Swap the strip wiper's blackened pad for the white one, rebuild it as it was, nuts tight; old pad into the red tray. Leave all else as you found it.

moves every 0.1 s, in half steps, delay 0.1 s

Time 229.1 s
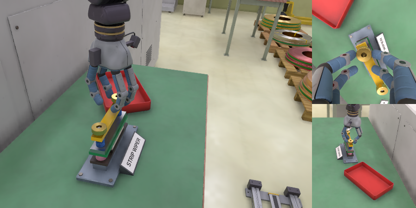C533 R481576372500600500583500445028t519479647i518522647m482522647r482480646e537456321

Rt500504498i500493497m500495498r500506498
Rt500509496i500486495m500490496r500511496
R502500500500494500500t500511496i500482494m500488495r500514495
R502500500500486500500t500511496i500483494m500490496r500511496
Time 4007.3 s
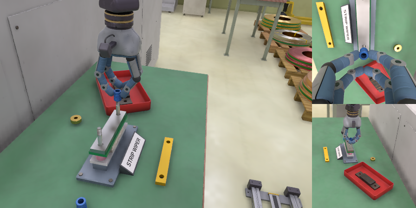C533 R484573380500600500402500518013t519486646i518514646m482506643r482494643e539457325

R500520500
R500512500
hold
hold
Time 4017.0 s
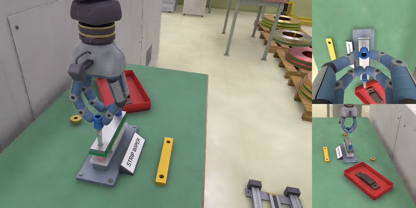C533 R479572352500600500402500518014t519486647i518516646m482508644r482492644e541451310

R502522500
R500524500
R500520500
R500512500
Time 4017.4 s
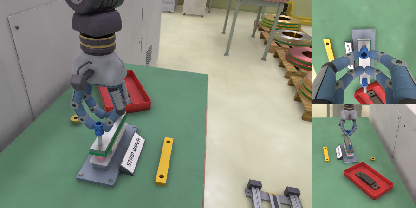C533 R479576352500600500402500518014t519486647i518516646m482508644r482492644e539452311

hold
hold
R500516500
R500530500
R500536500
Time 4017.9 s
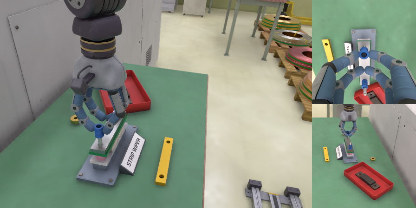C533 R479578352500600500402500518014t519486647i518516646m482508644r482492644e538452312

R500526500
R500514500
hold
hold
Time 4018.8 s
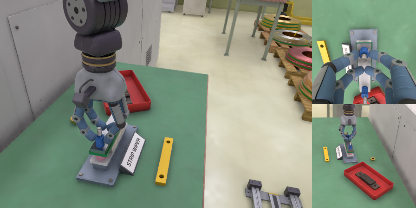C533 R479584352500600500402500518017t519484647i518517647m482508644r482492644e535454314

Rt500499500i500501500
Rt500497500i500503500m500504500r500496500
Rt500494500i500507500m500509501r500490501
Rt500493500m500511502r500488502
Ri500504500m500510502r500490502
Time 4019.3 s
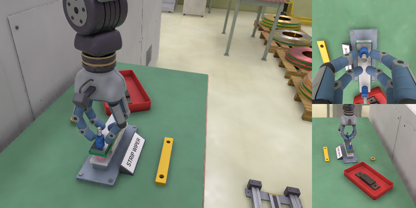C533 R479584352500600500402500518025t519480647i518521647m482514645r482486645e535454314

Rt500498500i500501500m500507501r500493501
Rm500504501
hold
hold
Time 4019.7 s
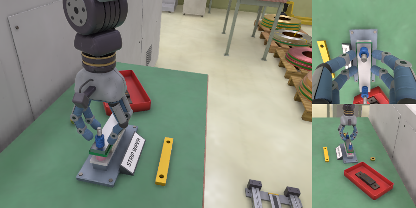C533 R479584352500600500402500518031t519477647i518524647m482522646r482477646e535454314

R500482500t500498500i500501500m500503500r500498501
R500458500m500502500
R504422502m500502500
R514404500i500501500r500499500
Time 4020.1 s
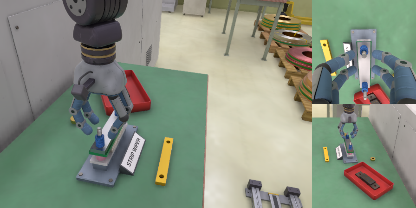C533 R479576352500600500402500518034t519475647i518525647m482525647r482476647e539452311

R547412505
R582440509
R606472512
R612498511
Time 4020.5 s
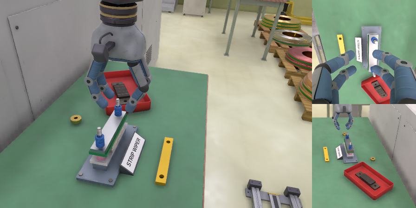C533 R494562354500600500402500518034t519475647i518525647m482525647r482475647e553445304

R604528512500502498500
R592554511
R563582509
R537600504
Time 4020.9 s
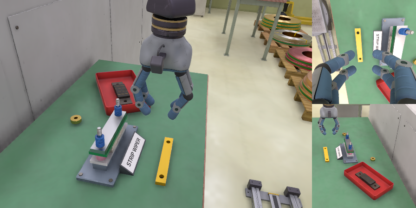C533 R512572356500600500402500519034t519475647i518525647m482525647r482475647e559444305

R514610502
R504606502
R500586500
R500560500
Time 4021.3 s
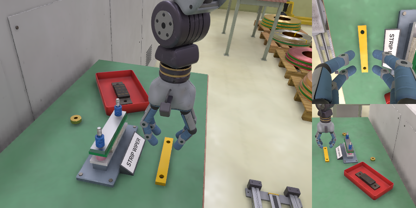C533 R514593356500600499402501519034t519475647i518525647m482525647r482475647e548451318

R500530500
hold
hold
R500500500
R500502500
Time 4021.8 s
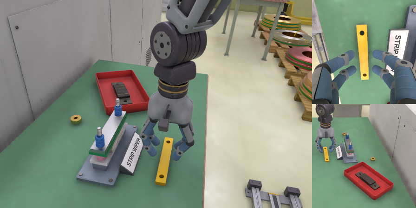C533 R514597356500600500402500519034t519475647i518525647m482525647r482475647e546452321

R502512500500496500500
R502522502500494500500
R502534502
R500536502502498500500
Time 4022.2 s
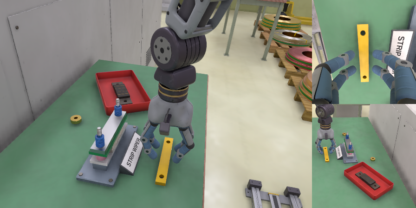C533 R514600356500600500401500516034t519475647i518525647m482525647r482475647e544453322

R500524500
hold
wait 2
R500500500t500504500i500496500m500496500r500504500
Rt500507500i500493500m500493500r500507500
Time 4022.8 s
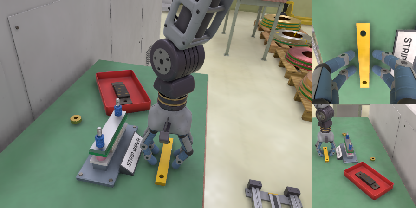C533 R514604356500600500401500516034t519475647i518525647m482525647r482475647e541456325

Rt500510500i500490500m500490500r500510500
Rt500505500i500495500m500495500r500505500
Rt500506498i500491497m500491497r500509497
Rt500513494i500481492m500481492r500518492
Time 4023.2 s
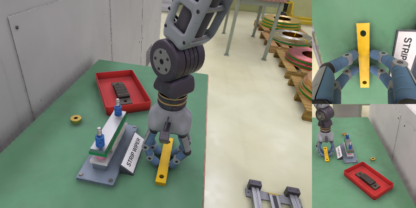C533 R514604356500600500401500516020t519482647i518518647m482518647r482482647e542456325

Rt500520491i500472486m500472486r500528486
Rt500519491i500472486m500472486
hold
hold
R500482500
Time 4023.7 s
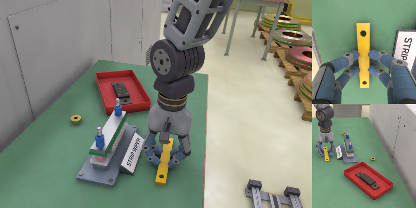C533 R514604356500600500401500516016t519484646i518516646m482516646r482484646e541456325

R500460500
R500428500
R500406498498500500500
R498390498
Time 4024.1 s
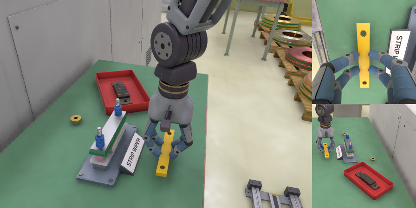C533 R514591356500600500401500516016t519484646i518516646m482516646r482484646e549450317

R490392501
R464406506
R437428511
R411458514500502500500
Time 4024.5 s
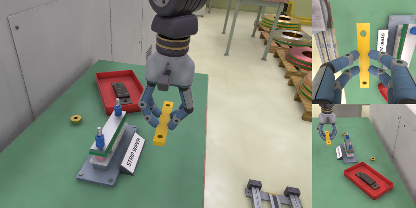C533 R508573357500600500401500516016t519484646i518516646m482516646r482484646e556445307

R399482518
R393500518
R399506518
R425514513500502502500
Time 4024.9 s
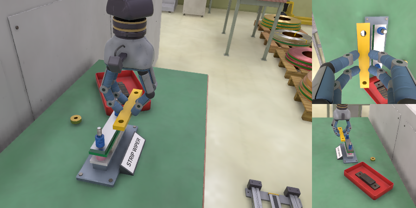C533 R487571361501600500401501517016t519484646i518516646m482516646r482484646e544450313

R455518507
R480512504
R492504501
hold
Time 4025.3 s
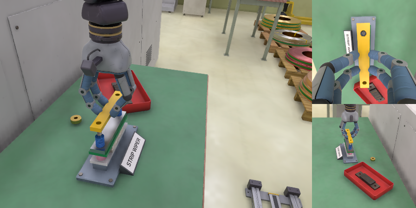C533 R481574362500600500402500518016t519484646i518516646m482516646r482484646e539453315

hold
R502504500
R500512500
R500518500
R500522500
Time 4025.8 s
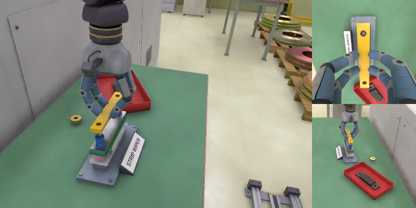C533 R481576362500600500402500518016t519484646i518516646m482516646r482484646e538453316

R502522500
R500520500
R500512500
hold
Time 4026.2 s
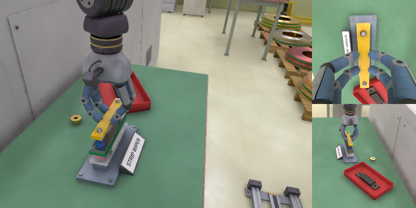C533 R481579362500600500402500518016t519484646i518516646m482516646r482484646e537454317

hold
R500502500t500509497i500486495m500486495r500514495
Rt500501500i500499500m500499500r500501500
Rt500499500i500501500m500501500r500499500
hold
Rt500499500i500500499
Ri500501500m500501500r500499500
Rt500495500i500504500m500504500r500495500
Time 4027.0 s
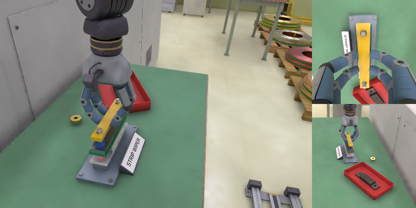C533 R481580362500600500402500518021t519482646i518519646m482519646r482482646e536455317

Rt500492500i500507500m500507500r500492500
Rt500493500r500494500
Rt500497500i500504500
hold
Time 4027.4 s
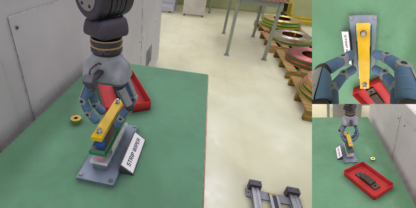C533 R481580362500600500402500518035t519474646i518525646m482525646r482475646e536455317

hold
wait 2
R500480500t500497500i500503500m500503500r500497500
R500456498
R498428486t500498500
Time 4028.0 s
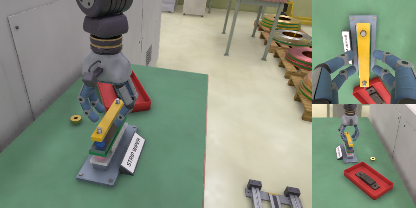C533 R481576362500600500402500518038t519473646i518527646m482527646r482473646e538453316

R494416468
R486436435
R479470404
R475496386498500498500
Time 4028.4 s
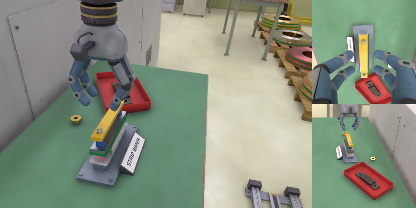C533 R478564350500600501402500518040t519472646i518528646m482528646r482472646e544448306

R474500382
R474502382
R474504384
R475524392
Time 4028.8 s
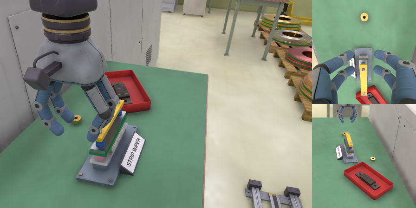C533 R474564329500600501402500518040t519472646i518528646m482528646r482472646e545447299

R477548404
R486576429
R491596459
R496608482500502500500
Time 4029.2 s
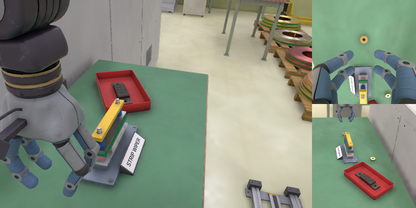C533 R470578311500600500402500518040t519472646i518528646m482528646r482472646e536450295

R497606494
R500586500
R500562502
R500532500
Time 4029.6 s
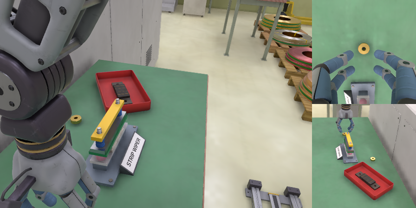C533 R470596310500600500402500518040t519472646i518528646m482528646r482472646e523456297

R500512500
hold
hold
R500512502
R500524502
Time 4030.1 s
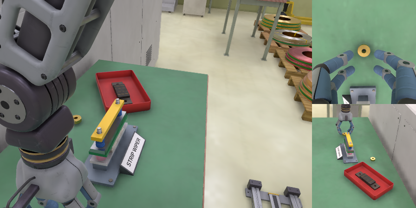C533 R470597310500600500402500518040t519472646i518528646m482528646r482472646e522457298

R500532502
R500530500
R500520500
hold
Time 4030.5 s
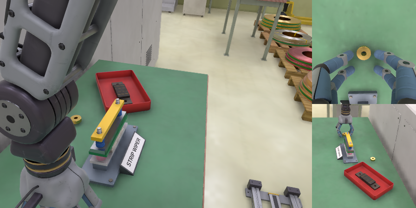C533 R470603311500600500402500518040t519472646i518528646m482528646r482472646e518460299

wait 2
Rt500501500i500499500m500499500r500501500
Rt500505500i500496500m500495500r500505500
Rt500508500i500492500m500492500r500508500
Rt500504500i500491500m500491500r500504500
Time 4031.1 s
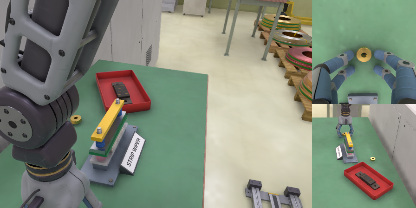C533 R470604311500600500402500518036t519475646i518526646m482526646r482474646e518460299

Rt500505500i500496500m500496500r500504500
Rt500504500m500496500r500504500
Rt500505499i500496499m500496499r500506499
Rt500508497i500488496m500490496r500511496
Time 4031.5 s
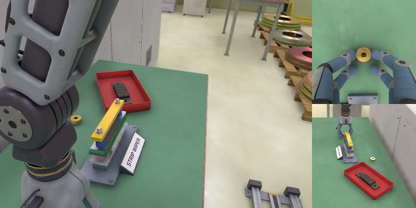C533 R470604311500600500402500518027t519479647i518522646m482520646r482479646e518460299

Rt500510496i500482494m500486495r500514495
Ri500483494
Rt500512496i500482494m500492497r500508497
Rm500496499r500504499
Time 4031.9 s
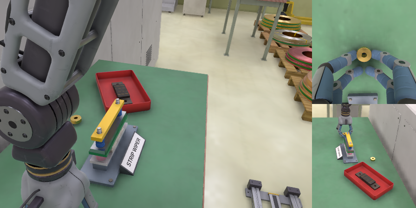C533 R470604311500600500402500518024t519481646i518520646m482507642r482493642e518460299

hold
R500496500t500511496i500484495m500498500r500502500
R500480500t500510497i500485495m500499500r500501500
R500456500i500486496m500501500r500499500
R500422500t500509497i500487496m500501500r500499500
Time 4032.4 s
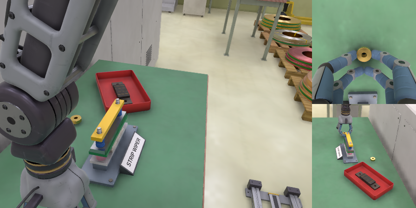C533 R470600311500600500402500518024t519480647i518521646m482507642r482493642e521458298

R500396500498498500500t500508498i500488497m500502501r500498501
R501382506498486500500t500507498i500489497m500503501r500497501
R504388514500468500500i500490497
R505412530500438500500t500506498i500491497m500503501r500497501
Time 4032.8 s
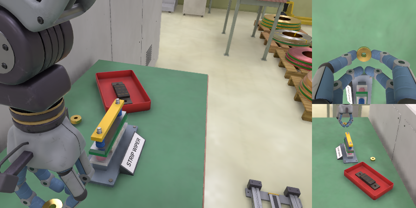C533 R470578312500600500400500508024t519480647i518521647m482510643r482490643e536450295

R507442541500410500500i500492498m500503501r500497501
R506472550500396500500m500503501r500497501
R508490551502392500500m500501501r500499501
R506500552502390500500t500507498i500490497m500499500r500501500
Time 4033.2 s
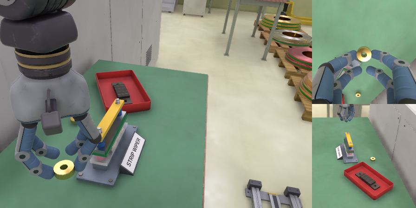C533 R471570320500600499412500452025t519480647i518521647m482512644r482488644e541448296

R506500552502390502500i500489496m500498499r500502499
R508500551500390502500
R508500551500390500500t500506498i500491497m500500499r500499500
R508502549502390500500m500501501
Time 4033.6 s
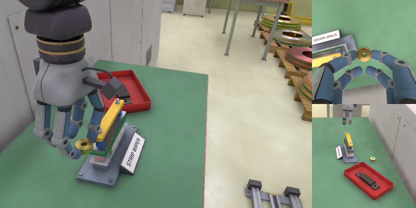C533 R473570330500600499470499405024t519480647i518521646m482511643r482489644e541448300

R508500549502392500500m500501501
R508500549502394502500t500507497i500490497m500499500r500501500
R505504546502400502500t500508497
R506512536502422500500
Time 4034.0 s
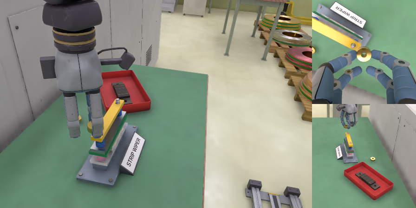C533 R474571341500600500550500414024t519480647i518521646m482511644r482488644e540450305

R505520522502450500500i500488496m500498499r500502499
R501514510500476500500t500509497r500502499
hold
hold
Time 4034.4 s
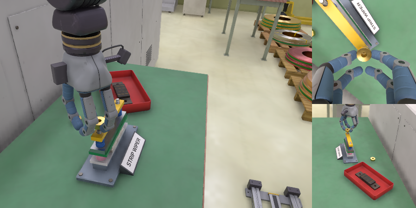C533 R475573344500600500569500428024t519480647i518521646m482509643r482490643e538451307

R500500500
R500502500
R500506500
R500510500
R500514500
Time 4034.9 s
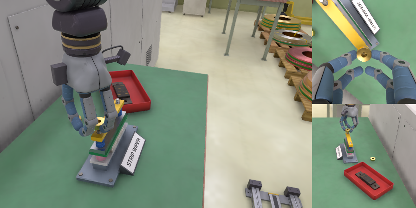C533 R475574344500600500569500427024t519480647i518521646m482509643r482490643e538451308

R500516500
hold
hold
hold
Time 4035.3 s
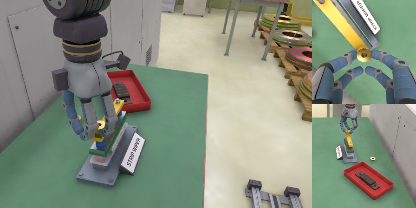C533 R475576344500600500569500427024t519481647i518521646m482509643r482491643e537452308

R500502500
R500502500500502500500
R498502502500520500500
R496502504500542500500
R495502511500574500500
R494502515500598500500
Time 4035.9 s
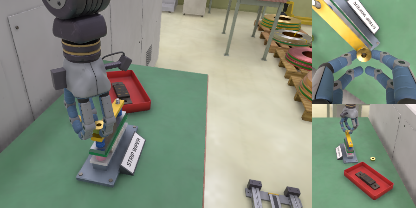C533 R474576345500600500554500416024t519480647i518520646m482509643r482491643e536452309

R496502517498612500500
R500502518498616500500
R504502518498616500500
R508502517500616498500
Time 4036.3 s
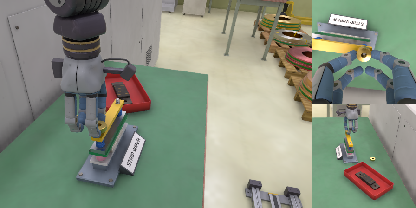C533 R474576348500600500489500401024t518480647i518521646m482509643r482491643e536453310

R510502515500616498500
R514502513500614500500
R515502508500614500500
R517502506500616500500
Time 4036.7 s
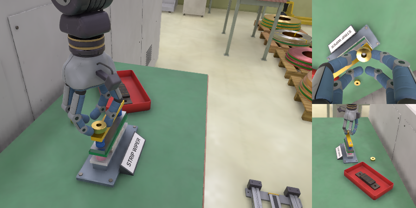C533 R476576351500600500415500447024t518481647i518521646m482509643r482491643e537453312

R518502502498616500500
R518500500500616500500i500487496m500499500r500501500
R518502496500614500500
R515502492500614500500
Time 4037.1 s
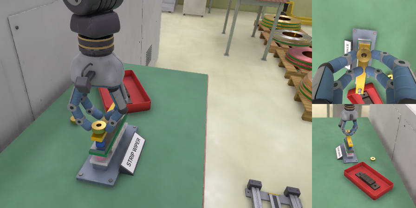C533 R479576352500600500403500525024t518480647i518521646m482509643r482491643e539452311

R515500488500616500500i500488496
R513502486500616500500
R508502485500616500500t500508497i500489497m500501500r500499500
R506502483498614500500t500507498m500502501r500498501
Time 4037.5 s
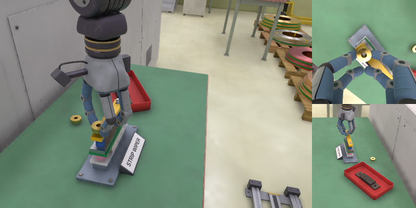C533 R482576350500600500451500587024t518480647i518521646m482508643r482491643e541450309

R502500482498614500500
R498500482500616500500m500501500r500499500
R494502483500616498500
R490502483498614498500
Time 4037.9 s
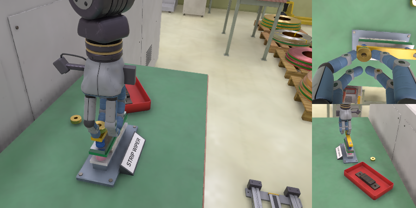C533 R483576346500600500529500596024t518480647i518521646m482510643r482490643e541450308

R488502485498614500500
R484502488500616500500t500508497m500499500r500501500
R483502492500616500500i500488496
R481502494498616500500
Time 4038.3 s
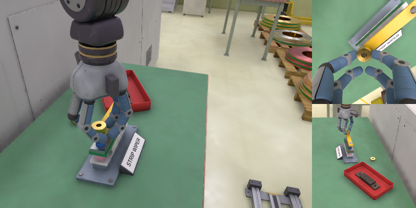C533 R481576344500600500584500554024t518480647i518521646m482510643r482490643e540450307

R482500498498616500500
R482500502498608498500
R488500501500570498500
R496502500500528500500
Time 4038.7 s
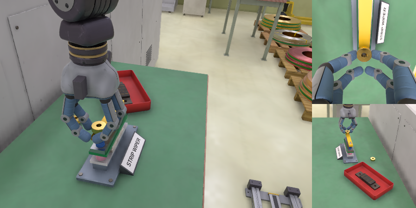C533 R477576343500600500596500471024t518481646i518521646m482509643r482491643e538451308

hold
hold
R500502500500492500500t500506498i500491498
R502500500500482500500t500502499i500497499
